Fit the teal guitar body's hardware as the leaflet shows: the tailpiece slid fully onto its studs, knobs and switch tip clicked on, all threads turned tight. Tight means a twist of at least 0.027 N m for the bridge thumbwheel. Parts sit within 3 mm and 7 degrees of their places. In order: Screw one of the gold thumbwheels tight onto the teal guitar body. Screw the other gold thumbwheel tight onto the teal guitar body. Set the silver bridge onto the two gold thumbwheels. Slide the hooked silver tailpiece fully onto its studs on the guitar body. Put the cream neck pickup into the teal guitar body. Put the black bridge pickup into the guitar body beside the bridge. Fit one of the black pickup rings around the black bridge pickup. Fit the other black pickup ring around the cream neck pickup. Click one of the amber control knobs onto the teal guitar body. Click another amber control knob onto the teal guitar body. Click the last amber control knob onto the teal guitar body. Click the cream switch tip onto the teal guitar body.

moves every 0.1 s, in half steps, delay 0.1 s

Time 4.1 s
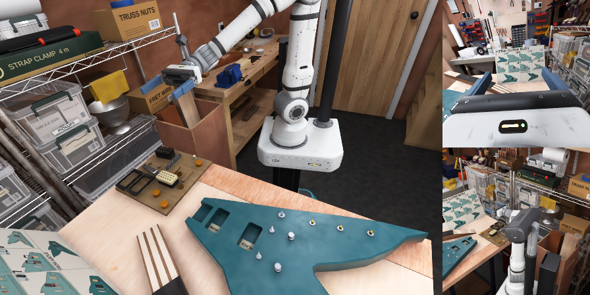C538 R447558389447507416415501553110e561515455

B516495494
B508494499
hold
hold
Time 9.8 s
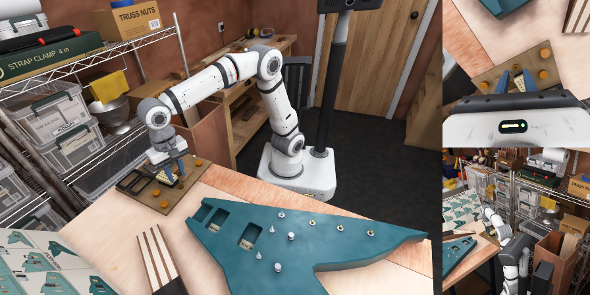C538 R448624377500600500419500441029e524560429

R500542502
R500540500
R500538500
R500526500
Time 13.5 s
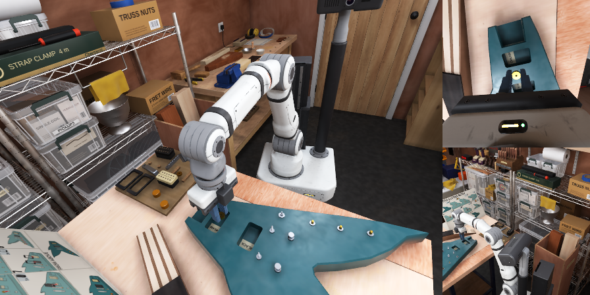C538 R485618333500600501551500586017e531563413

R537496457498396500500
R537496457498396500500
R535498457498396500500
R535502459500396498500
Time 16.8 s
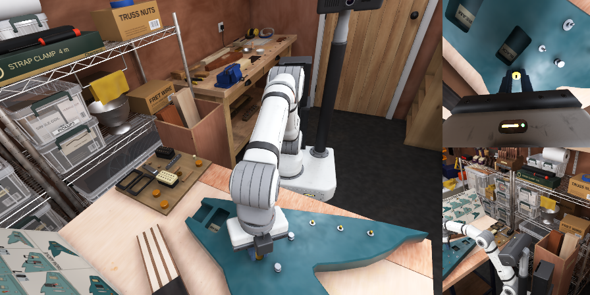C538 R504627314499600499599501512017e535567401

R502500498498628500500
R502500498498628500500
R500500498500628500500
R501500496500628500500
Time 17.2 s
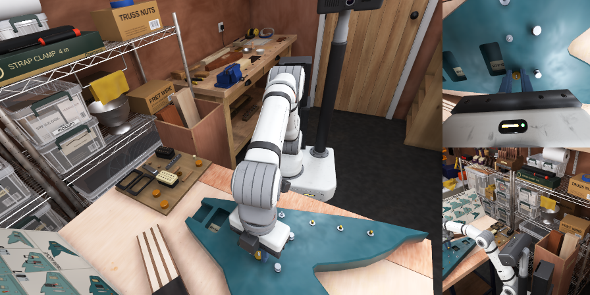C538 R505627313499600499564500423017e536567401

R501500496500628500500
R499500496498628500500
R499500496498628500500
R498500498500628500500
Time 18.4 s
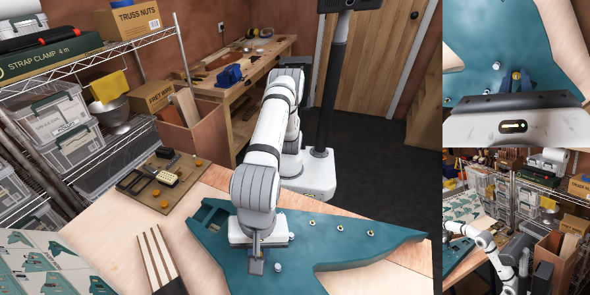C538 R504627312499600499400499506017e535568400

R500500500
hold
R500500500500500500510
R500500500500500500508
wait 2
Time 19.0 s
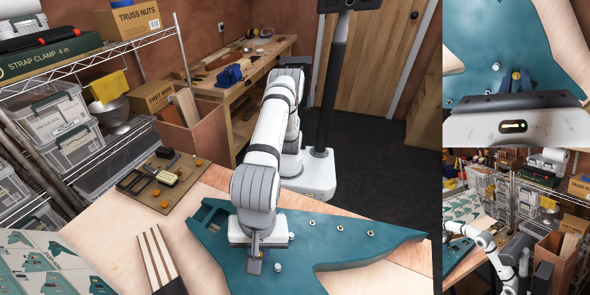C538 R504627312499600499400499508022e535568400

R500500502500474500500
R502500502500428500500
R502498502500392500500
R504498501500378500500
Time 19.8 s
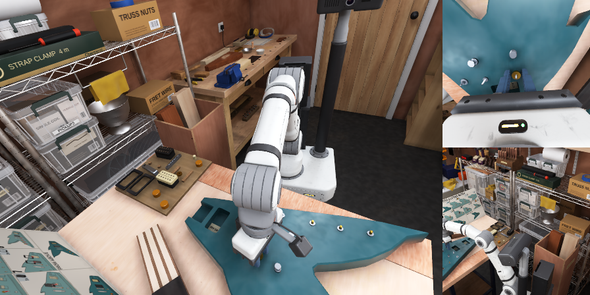C538 R505627313499600499454499411025e535568400

R500498502500376500500
R499498504500376500500
R500500502500376500500
R498500502500376500500
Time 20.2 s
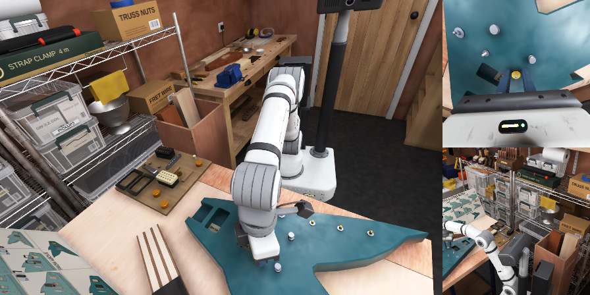C538 R505627313499600499537499407025e535568401

R498500502500378500500
R498500502500378500500
R500498500500376500500
R500498498500376500500
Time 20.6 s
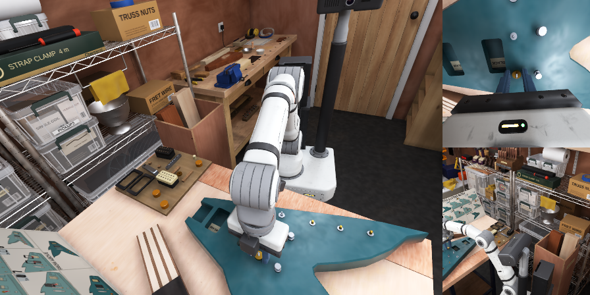C538 R504627313499600499590500456025e535567401

R500500498500376502500
R500500500500376502500
R500500500500376500500
R500500500502376500500
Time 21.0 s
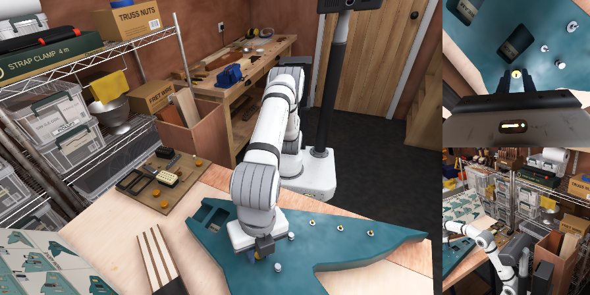C538 R504627313499600499587502549025e535568401

R500500500500376500500
R500498500500376500500
R500498500500402500500
R500500500500448500500
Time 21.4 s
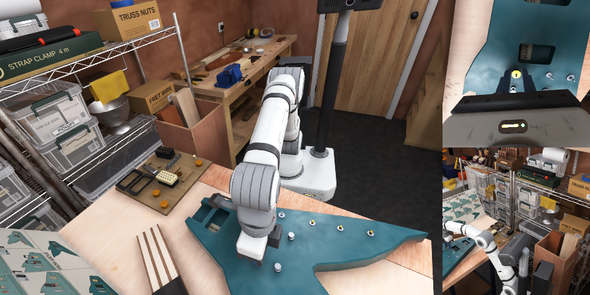C538 R504627313499600499520501598025e535568400

R502500500500484500500
hold
R500500500
R500500500500500500490
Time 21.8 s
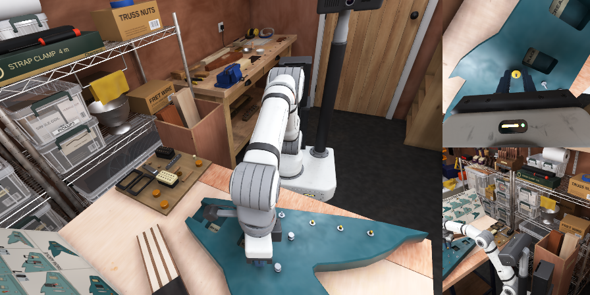C538 R505627313499600499507501600025e535568400

hold
hold
hold
R500500500500508500500
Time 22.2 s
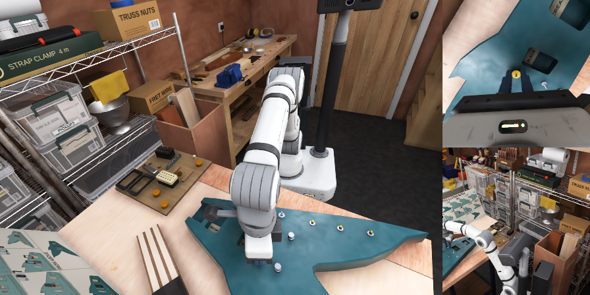C538 R505627313499600499507501600018e535568400

R500500500500548500500
R500500500500592500500
R500500500500618500500
R500500500500624500500
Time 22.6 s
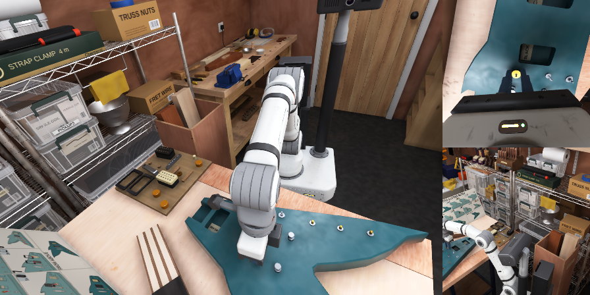C538 R505627313499600499555501583018e535568400

R500500500500624500500
R500500500500624500500
R500500500500624500500
R500500500500624500500
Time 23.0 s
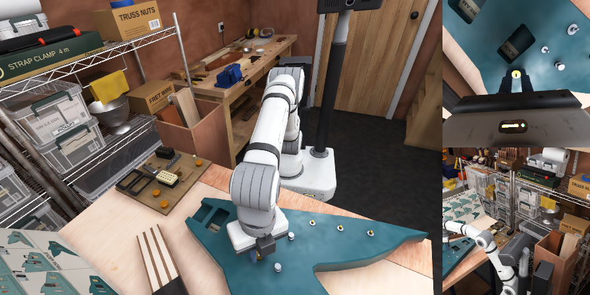C538 R504627313499600499597501523018e535568400

R500500500500624500500
R500500500500624500500
R500500500500624500500
R500500500500624500500
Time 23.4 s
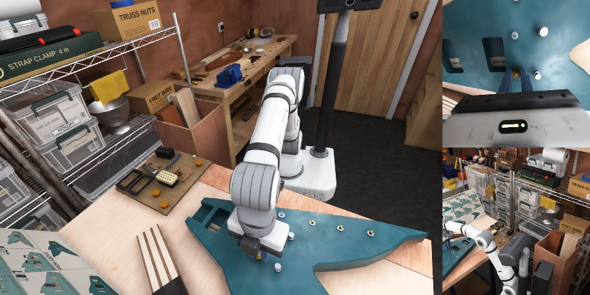C538 R504627313499600499581500441018e535568400

R500500500500624500500
R500500500500624500500
R500500500500624500500
R500500500500624500500
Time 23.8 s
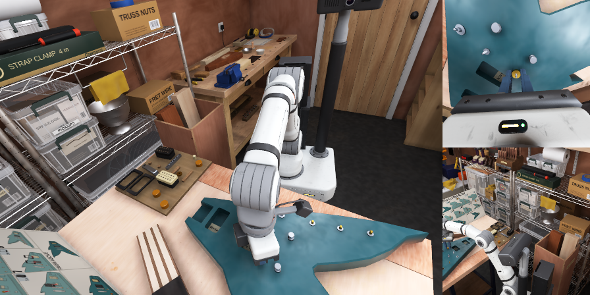C538 R504627313499600499509499400018e535568400

R500500500500622500500
R500500500500622500500
R500500500500624500500
R500500500500624500500
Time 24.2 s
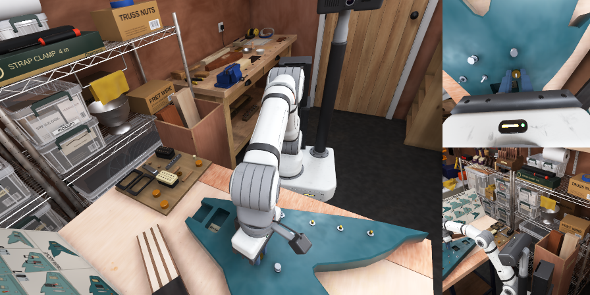C538 R504627313499600499423499436018e535568400

R500500500500624500500
R500500500500616500500
R500500500500576500500
R500500500500532500500
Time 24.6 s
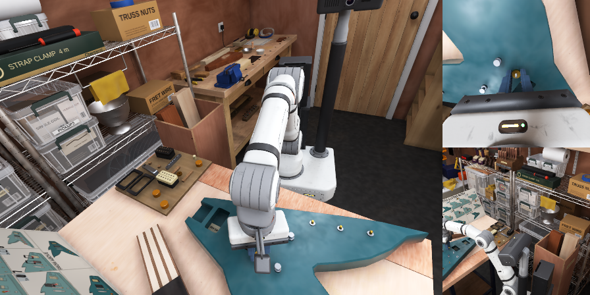C538 R504627313499600499400499504018e535568400

hold
hold
R500500500500500500507
hold
hold
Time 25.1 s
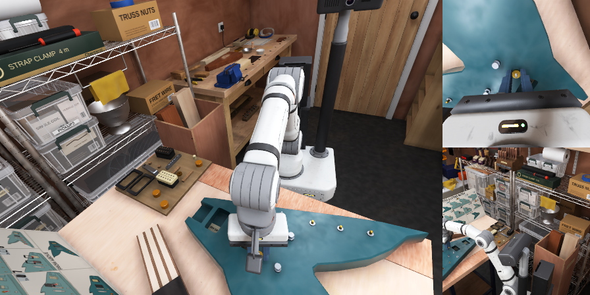C538 R504627313499600499400499507018e535568400

hold
R500498500500492500500
R500498500500452500500
R500500500500408500500
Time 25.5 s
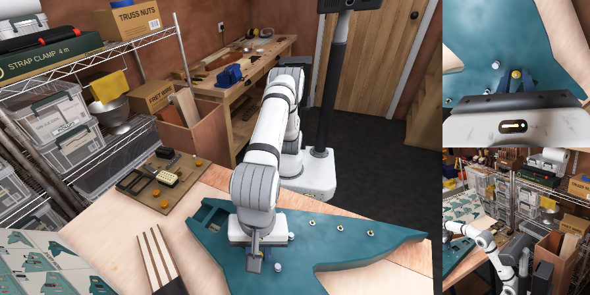C538 R504627313499600499400499506025e535568400

R500500500500382500500
R500500500500376500500
R500498500500376500500
R500500500500376500500
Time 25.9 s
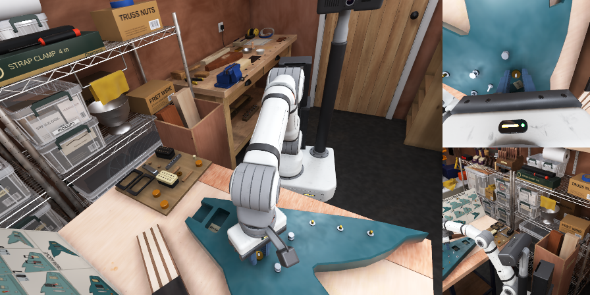C538 R504627313499600499421499439025e535568400

R500500500500376500500
R500500500500376500500
R500498500500376500500
R500498502500378500500
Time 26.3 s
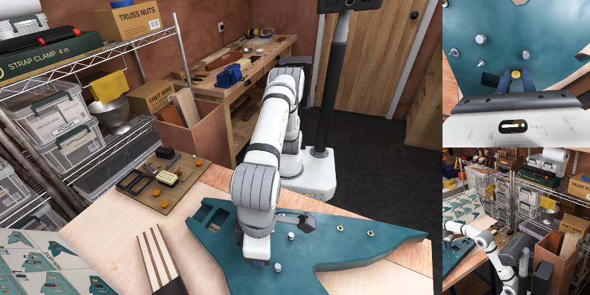C538 R504627313499600499506499400025e535568400

R500500502500378500500
R500500500500376500500
R500500500500376500500
R500500500500376500500
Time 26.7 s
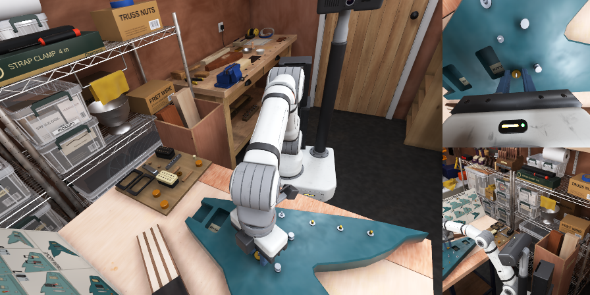C538 R504627313499600499579500439025e535568400

R500500500500376500500
R500498500500376500500
R500500500500376500500
R500500502500376502500
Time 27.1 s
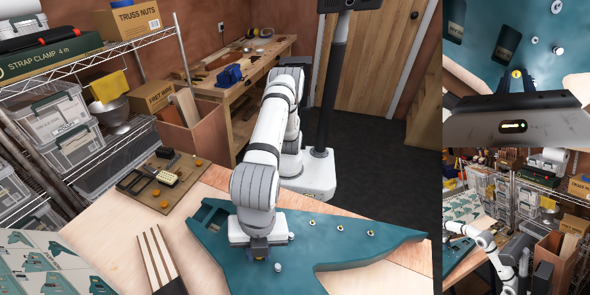C538 R504627313499600499600501509025e535568400

R500500500500376502500
R502498500500376500500
R500498500502376500500
R500500500500384500500
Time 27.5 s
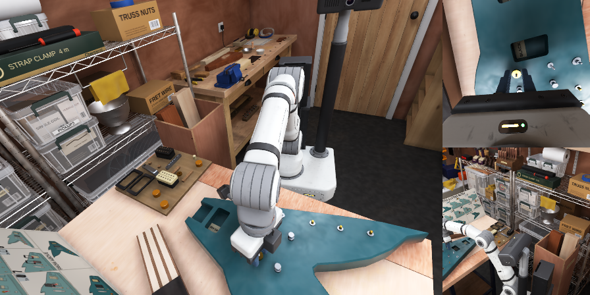C538 R505627313499600499558502581025e535568400

R500500500500424500500
R500500502500468500500
hold
R500500500
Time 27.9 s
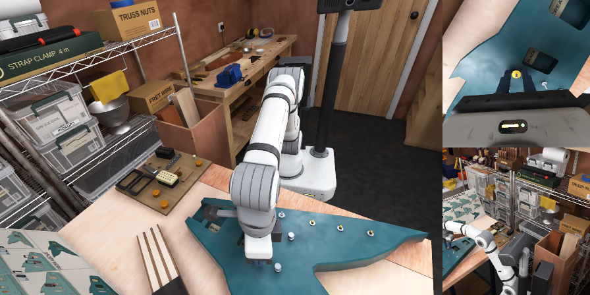C538 R504627313499600499507501600025e535568400

hold
R500500500500500500491
hold
hold
hold
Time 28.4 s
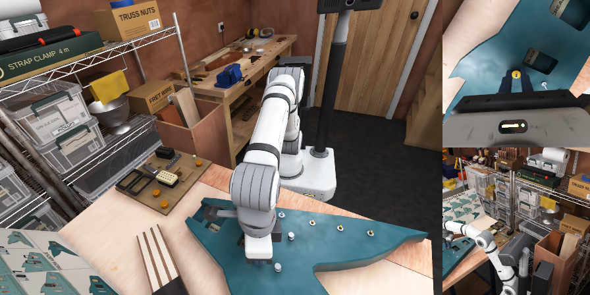C538 R504627313499600499507501600018e535568400

R500498500500526500500
R500498500500572500497
R500498500500608500500
R500498500500622500500
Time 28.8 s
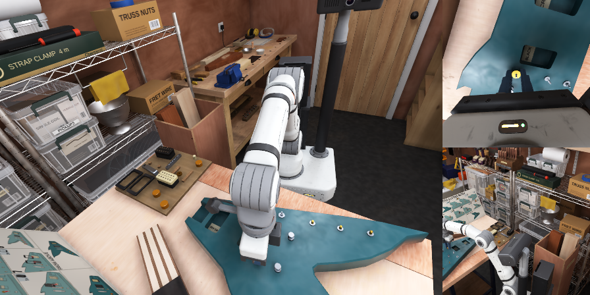C538 R504627313499600499537501593018e535568400

R500498500500624500500
R500498500500624500500
R500498500500624500500
R500498500500624500500
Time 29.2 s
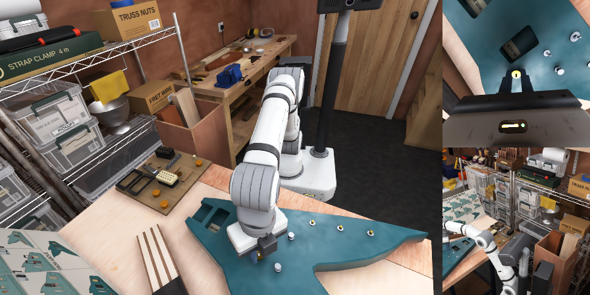C538 R504627313499600499597501523018e535568400

R500498500500624500500
R500498500500624500500
R500498500500624500500
R500498500500624500500
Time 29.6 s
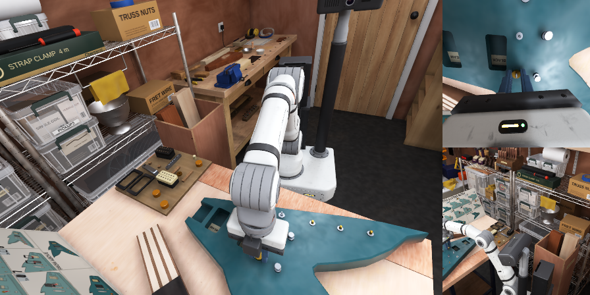C538 R505627313499600499587500451018e535568400

R500498500500624500500
R500498500500624500500
R500498500500624502500
R500498500500624502500
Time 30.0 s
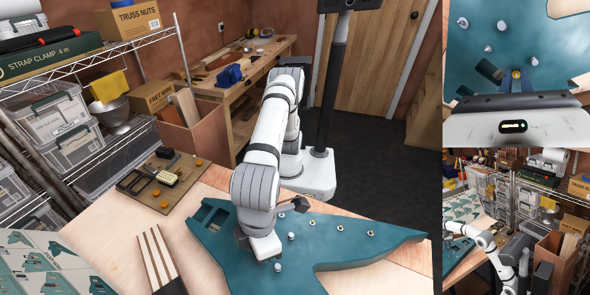C538 R505627313499600499509499400018e535568400

R500498500498624500500
R500498500498624500500
R500498500500624500500
R500498500500622500500
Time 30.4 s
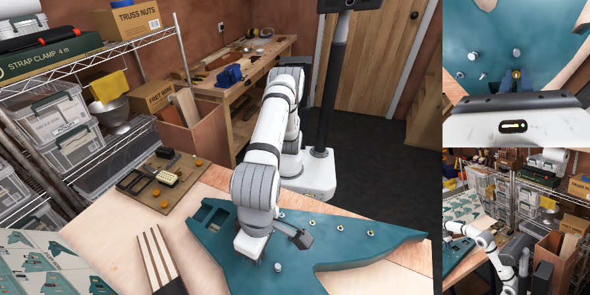C538 R505627313499600499438499421018e535568401

R500498500500622500500
R500498500500624500500
R500498500500600500500
R500498500498554500500
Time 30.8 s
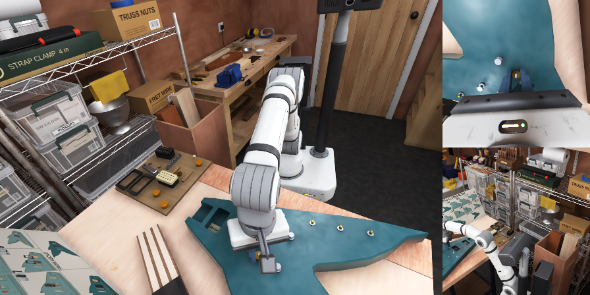C538 R504627313499600499400499494018e535568400

hold
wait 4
R500496500
hold
hold
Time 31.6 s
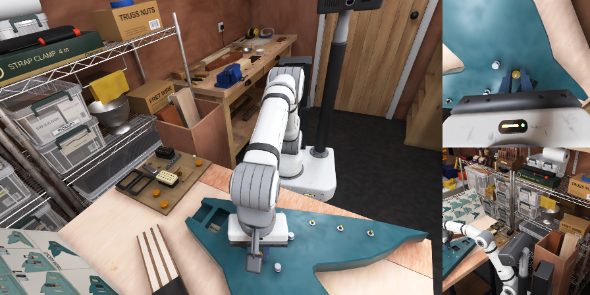C538 R504627313499600499400499507018e535568401

R500496500500500500507
hold
hold
hold
R500500500500474500500
